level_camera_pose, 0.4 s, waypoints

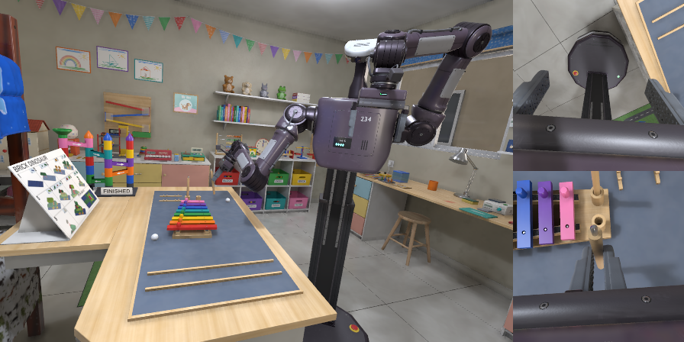R -194 328 1288, -55 82 -14, -26 0 97, 11. L 328 12 699, 0 100 0, -97 0 26, 110. Base. Camera 484, 2 20 98, 100 -10 0
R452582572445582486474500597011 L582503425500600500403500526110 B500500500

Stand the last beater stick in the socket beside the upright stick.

R440582569435574484475499597000
